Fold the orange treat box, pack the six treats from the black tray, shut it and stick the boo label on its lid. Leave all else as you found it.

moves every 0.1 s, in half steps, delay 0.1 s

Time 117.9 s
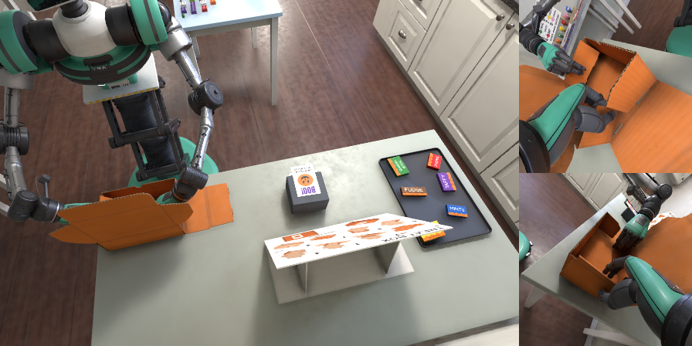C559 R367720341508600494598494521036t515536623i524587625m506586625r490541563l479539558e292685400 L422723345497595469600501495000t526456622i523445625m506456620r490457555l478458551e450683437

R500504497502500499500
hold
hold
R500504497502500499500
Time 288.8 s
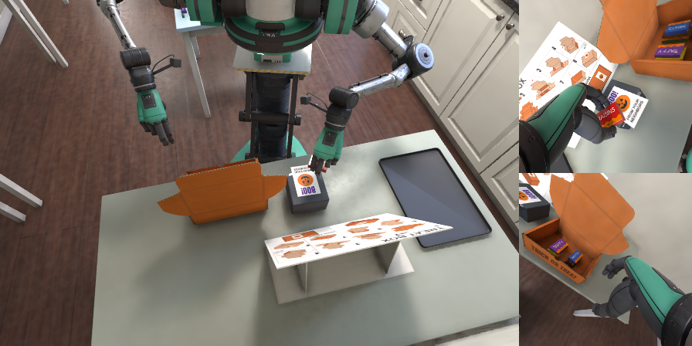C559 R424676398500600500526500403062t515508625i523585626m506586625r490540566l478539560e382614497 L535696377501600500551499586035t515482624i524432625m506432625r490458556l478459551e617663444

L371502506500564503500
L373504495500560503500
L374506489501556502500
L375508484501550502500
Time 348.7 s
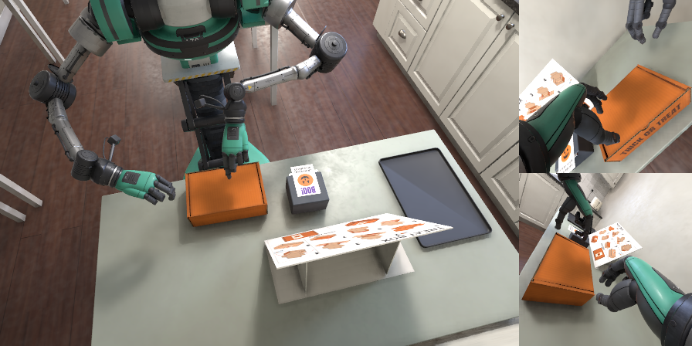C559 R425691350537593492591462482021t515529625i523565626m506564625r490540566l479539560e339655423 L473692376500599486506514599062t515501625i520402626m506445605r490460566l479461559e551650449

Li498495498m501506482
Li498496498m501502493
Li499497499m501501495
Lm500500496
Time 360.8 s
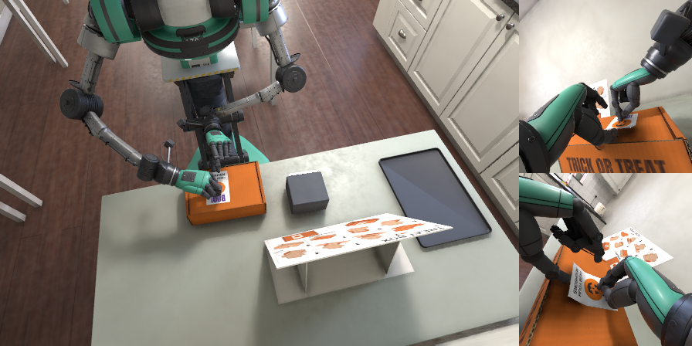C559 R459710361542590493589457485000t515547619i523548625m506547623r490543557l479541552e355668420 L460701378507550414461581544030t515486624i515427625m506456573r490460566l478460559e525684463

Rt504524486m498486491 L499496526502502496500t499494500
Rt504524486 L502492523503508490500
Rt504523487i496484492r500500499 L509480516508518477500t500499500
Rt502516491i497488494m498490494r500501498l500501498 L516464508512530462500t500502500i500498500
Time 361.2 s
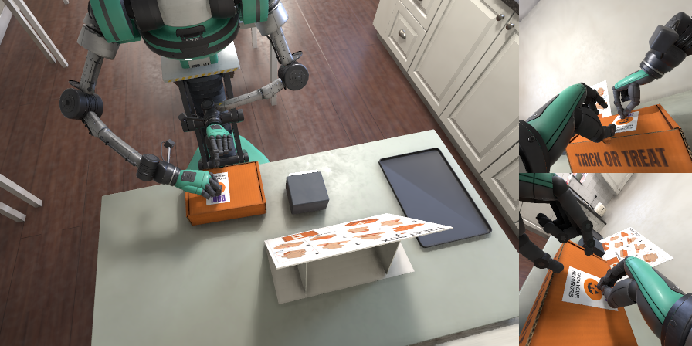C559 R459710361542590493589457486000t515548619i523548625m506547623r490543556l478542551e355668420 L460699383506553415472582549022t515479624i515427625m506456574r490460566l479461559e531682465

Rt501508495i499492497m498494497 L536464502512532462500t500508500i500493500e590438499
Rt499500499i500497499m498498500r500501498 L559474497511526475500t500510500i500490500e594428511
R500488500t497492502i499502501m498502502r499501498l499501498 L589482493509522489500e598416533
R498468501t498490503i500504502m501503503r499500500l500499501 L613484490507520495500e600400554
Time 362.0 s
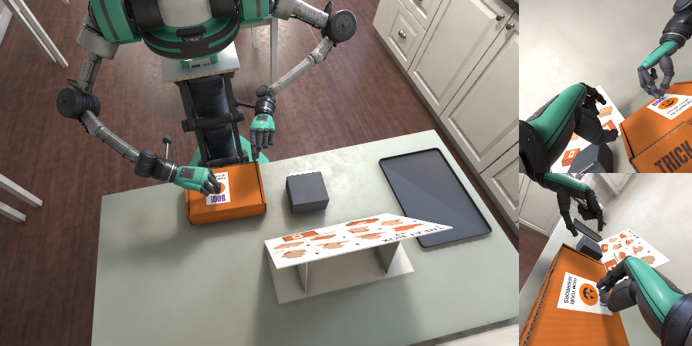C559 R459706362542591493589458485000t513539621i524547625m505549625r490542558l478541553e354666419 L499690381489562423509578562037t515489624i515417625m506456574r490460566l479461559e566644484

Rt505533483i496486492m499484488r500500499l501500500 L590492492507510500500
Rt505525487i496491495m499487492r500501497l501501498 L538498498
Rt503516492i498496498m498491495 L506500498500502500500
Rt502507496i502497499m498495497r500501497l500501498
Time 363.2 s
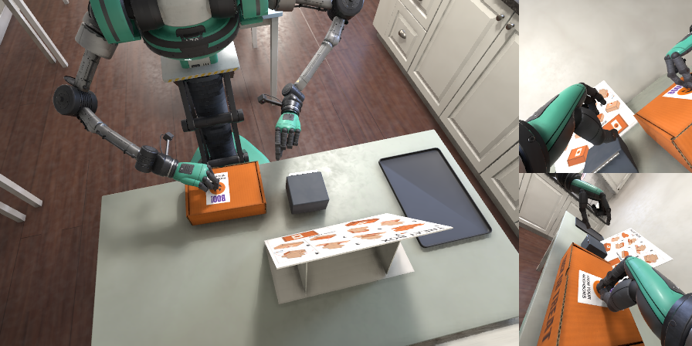C559 R457710367542591492589457484000t513543620i522546624m505547624r490542559l479541554e350667423 L511689381485565425513576563037t515489624i515417625m506456574r490460566l479461559e568636490

R500494500t504520490i499491495m499490493r500501497
R500482503t503512494i504494497m498494496l500501498
R499480516t501503498i502499500m497498499r500501498l500501498
R497488534t499494501i500506502m498502501r500501498l500501498
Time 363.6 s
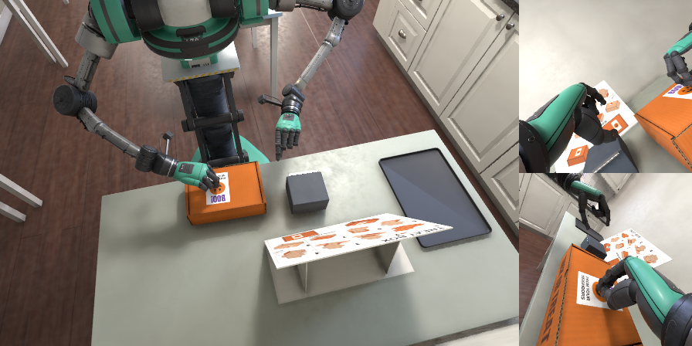C559 R457708368542591492589458484000t514544619i525546624m505548624r490543557l478541551e349666423 L511689381485565425513576563037t515489624i515417625m506456574r490460566l479461559e568636490

R498506531t500492502i500505502m500503502
R498524514t500493502r500499501l501500501
R500522503t500498501i500500501m501500500r500498503l501499503
Rt502515495i497491496m500492495r500498504l501499504
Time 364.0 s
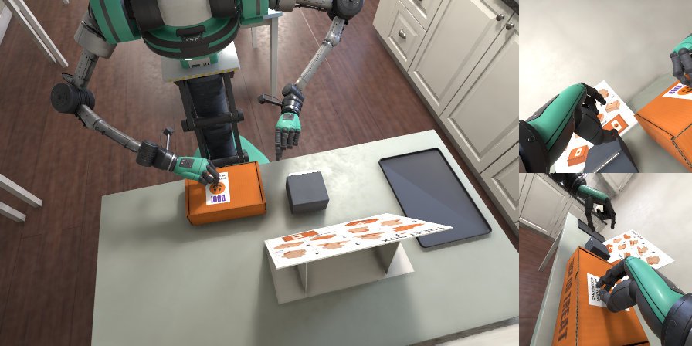C559 R456710373542591492589458484000t514539620i525551626m505551626r490542557l479541551e347667425 L511689381485565425513576563037t515489624i515417625m506456574r490460566l479461559e568636490

R500496500t504527488i495484492m499485490r500500502l500499502
R500480500t505530485i495484491m498484489r499501499l500500499
R498478514i497485491
R496488532i501483491m497485490r500501498l500501498
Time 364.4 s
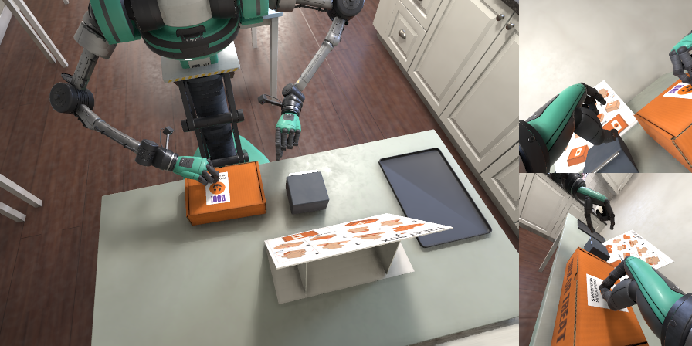C559 R456708373541591492589458484000t513544620i519548625m507548624r490542558l478541553e347666425 L511689381485565425513576563037t515489624i515417625m506456574r490460566l479461559e568636490

R497508530r500501498
R499524513
R501522502t506527486i496483491m497483490
hold
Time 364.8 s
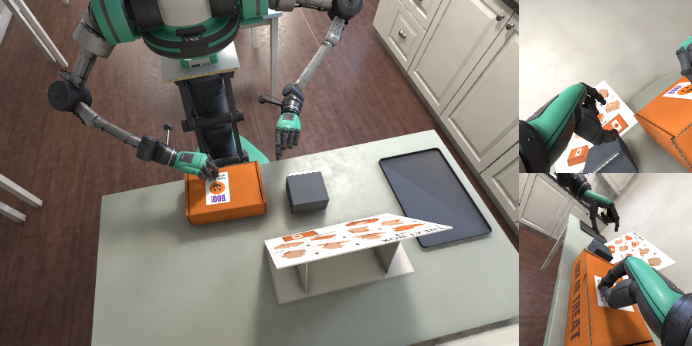C559 R455711378542591492589458484000t514546620i522548624m507549624r490543556l478542551e345666428 L511689381485565425513576563037t515489624i515417625m506456574r490460566l479461559e568636490

Rt504522489i497486493m497486492r500501498l500501498
Rt503514493i497491496m498490494
R500504500t502506496i499495498m498494497r500501498
R500504500t501498499i501498499m497498499r500501498l500501498
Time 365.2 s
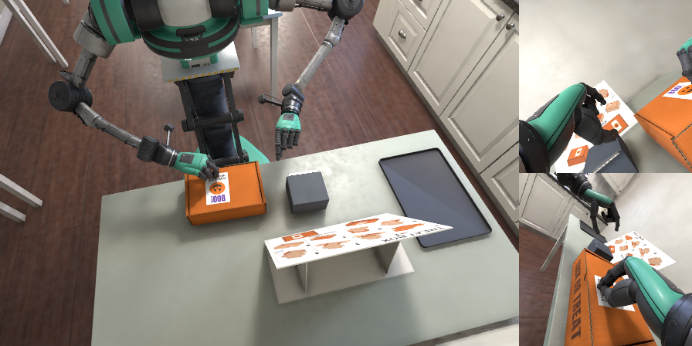C559 R455711378542591492589458484000t515546620i524549625m507550625r490544554l478543549e345666428 L511689381485565425513576563037t515489624i515417625m506456574r490460566l479461559e568636490

Rt500492502i501502501m498501501r500501499l500500499
R499506498t500492502m500501501r500499502l501499502
R499510498r500498504l501498504
R499512498t501504498i498495498m500497498r500498505l501498505
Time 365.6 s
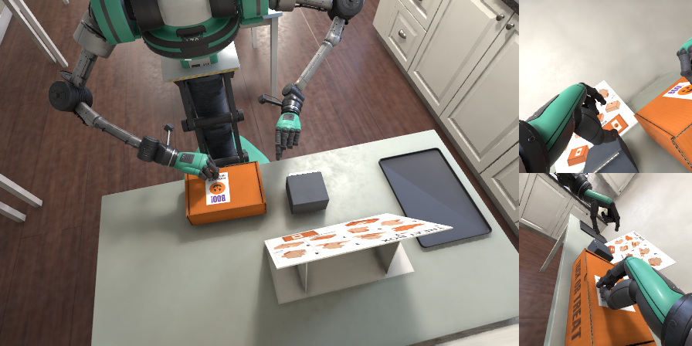C559 R456711378542590492589457484000t515542620i525551626m505549625r490543556l478542551e345666428 L511689381485564425513576563037t515489624i515417625m506456574r490460566l479461559e568636490

Rt503518492i496487494m500490494
R499500498t505529485i494482491m498484490r500500501l501500501e497492495
R499482498i494485491m498484490r499501498l500501499
R502474479i494486493l500501498
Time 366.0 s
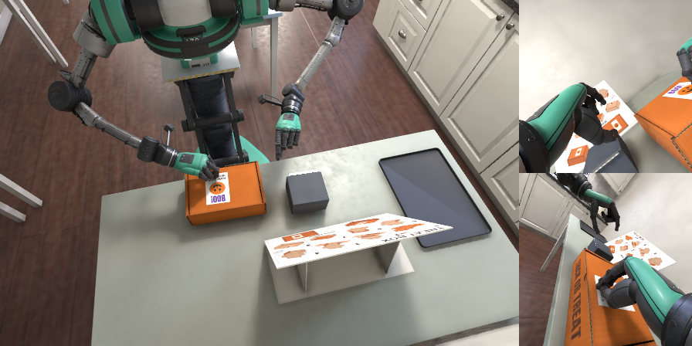C559 R455710377541591492589458484000t516546620i524547625m507548624r490542559l479541553e344666427 L511689381485565425513576563037t515489624i515417625m506456574r490460566l479461559e568636490

R505482452t504526485i495483491
R506506457r500500499l500500499
R502528479500502500500t505526485i496480490m498484490
R499528496t504524486i496483491m497485491r500501499l500500499
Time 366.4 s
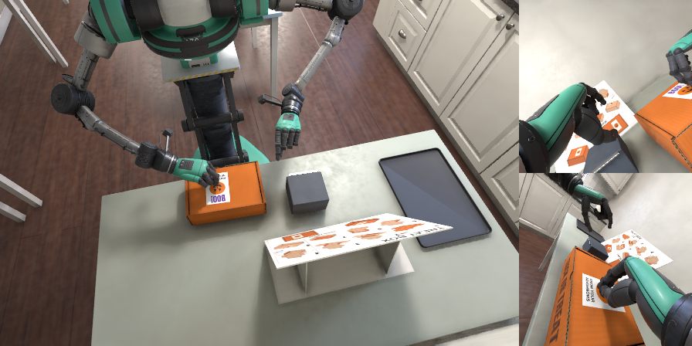C559 R456709370542591493589458484000t515547620i523549625m506548624r490543557l478542551e348666424 L511689381485565425513576563037t515489624i515417625m506456574r490460566l479461559e568636490

Rt502517490i497488494m498489493r500501498l500501498
R498498501t501509495i498492497m498493497r500501498
R501482502t499501498i499497499m498497499r500501498l500501498
R503476480t498493501i499503501m499501501r500501498l500501498
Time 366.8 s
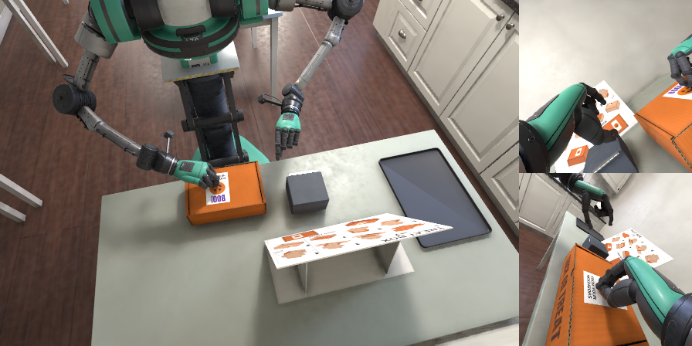C559 R456709370541591492589458483000t515547619i525548625m504547623r490544554l477543549e348666424 L511689381485565425513576563037t515489624i515417625m506456574r490460566l479461559e568636490

R505484452t499491502i500503501m501503502r500500501l501500501
R506506457r500499503l501498503
R503528480r500498504l501498504
R499526496t500507498i498495498m500496498r500498504l501498504
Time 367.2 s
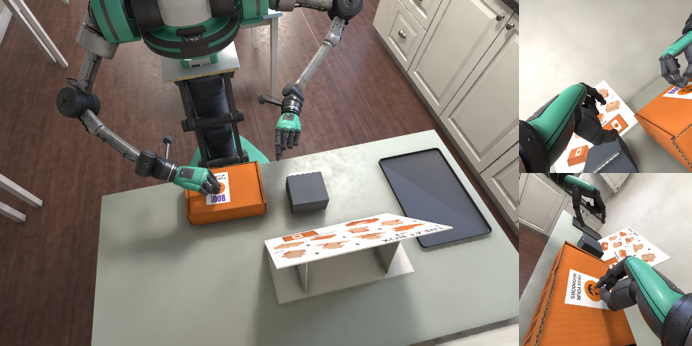C559 R458710362542591492589458483000t514540620i525551626m505550625r490543557l478541551e353668421 L511689381485565425513576563037t515489624i515417625m506456574r490460566l479461559e568636490

R498514501t502520492i496487495m500488493
R498500501t504530485i494482491m499482489r500501500l501500500
R498484501m498483489r500501498
R501478484t504527485i494486492l500501498
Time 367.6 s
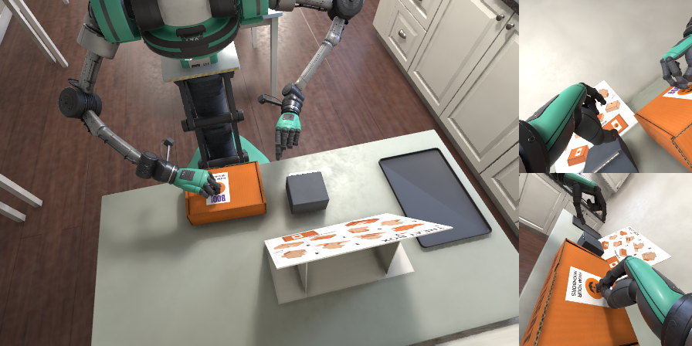C559 R457709362542591492589458483000t514546620i523546624m507549625r490542558l479541553e353667421 L511689381485565425513576563037t515489624i515417625m506456574r490460566l479461559e568636490

R504484460r500501498
R505506462t505526485i496485491l500501499
R503528483t505527485i495484491m497483489
R500526497e507504500
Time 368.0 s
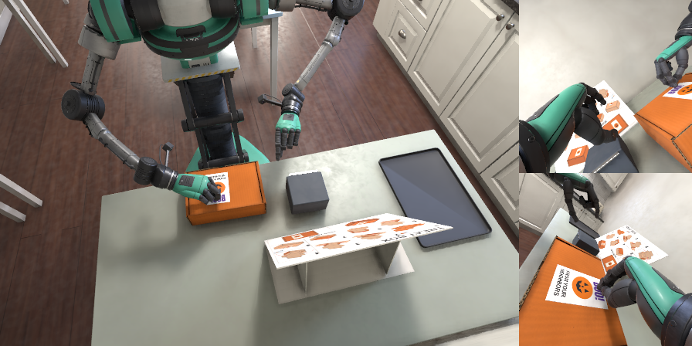C559 R458710356542591492589458483000t514547620i523547624m507549624r490543557l478542551e358668419 L511689381485565425513576563037t515489624i515417625m506456574r490460566l479461559e568636490

R498512501t504522488i497487494m497486491r499501498l500501498e499498498
Rt502514492i498492496m499489494
Rt501505497i500495498m498493497r500501498
Rt500497500i502498500m499497500r500501498l500501498
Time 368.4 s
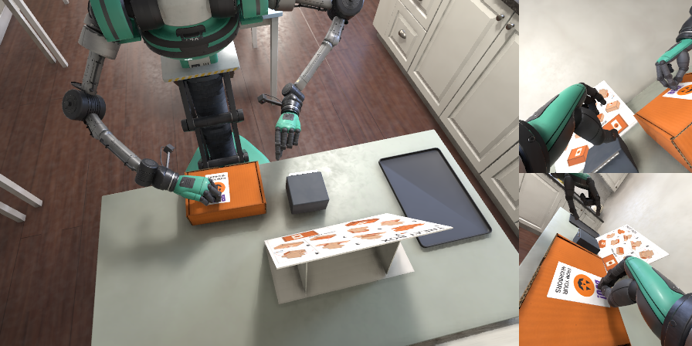C559 R459710356542590492589457484000t514548619i524547624m503549624r490544555l478543550e357668418 L511689381485564425513576563037t515489624i515417625m506456574r490460566l479461559e568636490

Rt500490503i501503502m502501502l500500499
R497510500t499491502r500499502l501499502
R498490501r500498504l501498504
R498464501t500501500i499498499m500498499r500498505l501498505
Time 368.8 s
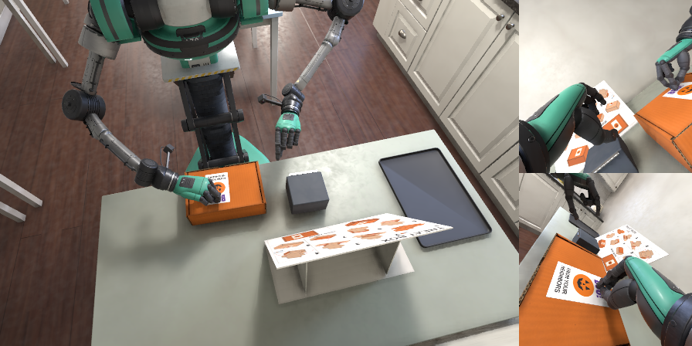C559 R458710356542590492589457483000t514543620i525549625m505550625r490543555l478542550e357668418 L510689381485564425513576563037t515489624i515417625m506456574r490460566l479461559e568636490

R480442500500504500500t501498501i500504501m500502499r500499504
R450440502501508502500t501485503i502520504m501516502r500499504l501499504
R420444501501512502500t501470503i502532503m500533502r500500504l500500503
R398446499502518503500t500470502i501534501m501527501r500500504l500500503
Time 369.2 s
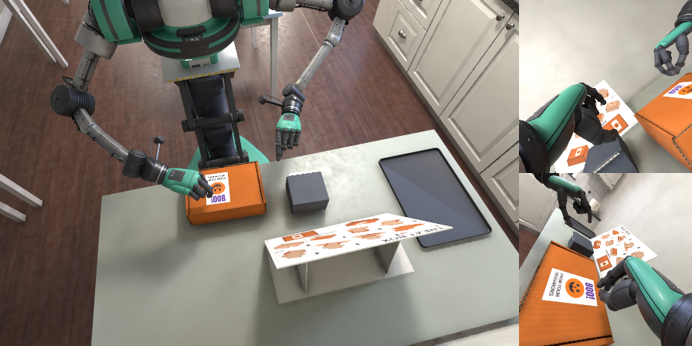C559 R451699356540591490589458479010t514533623i525556627m505559626r490541561l479540555e351663419 L511689380485565425513576563037t515489624i515417625m506456574r490460566l479461559e569636490

R391450499502520503500i500522497m501521498r500500502l500500502
R390450497502520503500t501493500i498511497m501509498r500500502l500500502e424436545
R388450499502518503500t501498500e430430547
R390450497502518503500r500499501l500500501e438428551
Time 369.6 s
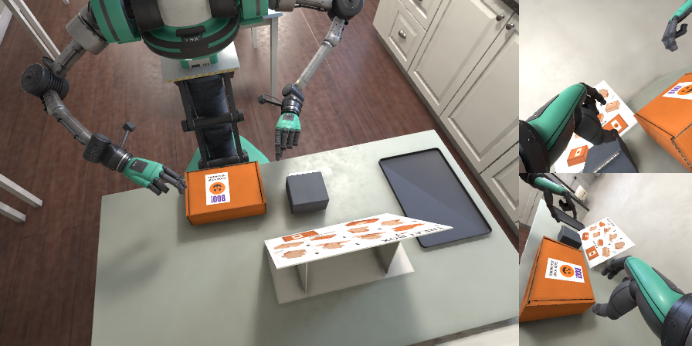C559 R427687355536592485585461466062t515508624i524585626m506585625r490542564l478540558e334651427 L511689381485565425513576563037t515489624i515417625m506456574r490460566l479461559e568636490

R424466500502514503500r500499501
R468484500l501499501
Rr500499501
hold
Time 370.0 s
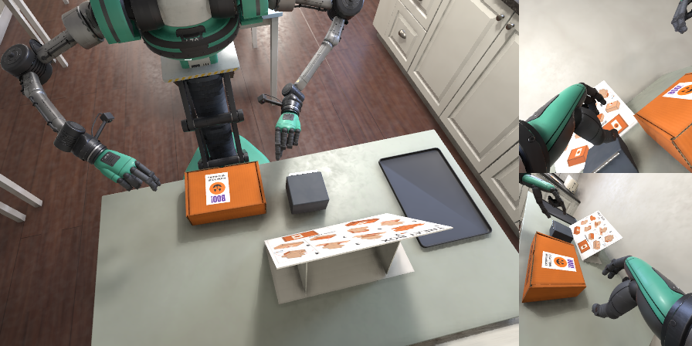C559 R414681355534593483583462459063t515508624i524585625m506586625r490541565l479540559e325640435 L511689381485564425513576563037t515489624i515417625m506456574r490460566l479461559e569636490

hold
hold
R498500501
hold
